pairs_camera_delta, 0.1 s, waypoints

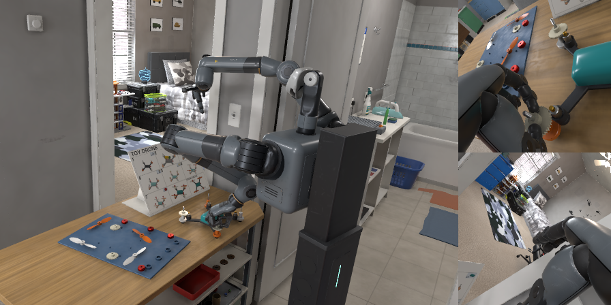R -139 -228 1746, 3 73 69, -26 -66 71, 96, tips 17 -13 122, 29 106 123, 6 107 125, -18 107 121. L -48 304 1520, -10 94 34, 99 8 8, 6, tips 17 -30 107, 25 -60 109, 6 -45 64, -13 -42 57. Base. Camera 828, 8 -94 -32

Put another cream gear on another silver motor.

R: position x=-1 y=+0 z=+1 rotation rx=+0.1 ry=-0.3 rz=-0.7 thumb thumb_x=+0 thumb_y=+0 thumb_z=+0 index index_x=+0 index_y=+0 index_z=+0 middle middle_x=+0 middle_y=+0 middle_z=+0 ring ring_x=+0 ring_y=+0 ring_z=+0 | L: position x=+0 y=-2 z=-1 rotation rx=-0.2 ry=-0.3 rz=-0.5 grip=+2 thumb thumb_x=+0 thumb_y=+2 thumb_z=+0 index index_x=+0 index_y=-2 index_z=+0 middle middle_x=+0 middle_y=+0 middle_z=+0 ring ring_x=+0 ring_y=+0 ring_z=+0 | base forward=+0 left=+0 turn_left=+0.0
